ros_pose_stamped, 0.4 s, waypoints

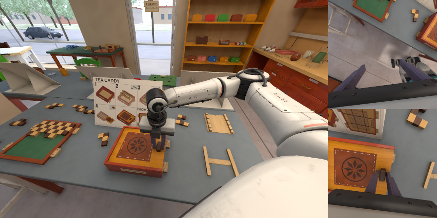R 398 -153 81, 0 -1 -100, -59 -81 0, 28. L 366 385 317, 0 0 -100, 0 -100 0, 128. Base. Head -29 40. Camera 145 -41 536, 67 -37 -64, -48 -88 0
right_pose: {position: {x: 0.3978, y: -0.1532, z: 0.0808}, orientation: {x: 0.951, y: -0.310, z: 0.001, w: 0.002}}
right_gripper: {position: 0.0276}
left_pose: {position: {x: 0.3659, y: 0.3845, z: 0.3167}, orientation: {x: -1.000, y: 0.000, z: 0.000, w: 0.000}}
left_gripper: {position: 0.1280}
base: {forward: 0.0000, left: 0.0000, turn_left: 0.000}
head: {pan: -0.499, tilt: 0.698}

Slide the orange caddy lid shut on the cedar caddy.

right_pose: {position: {x: 0.3982, y: -0.1525, z: 0.0899}, orientation: {x: 0.951, y: -0.310, z: 0.002, w: 0.002}}
right_gripper: {position: 0.0403}
left_pose: {position: {x: 0.3660, y: 0.3847, z: 0.3165}, orientation: {x: -1.000, y: 0.000, z: 0.000, w: 0.000}}
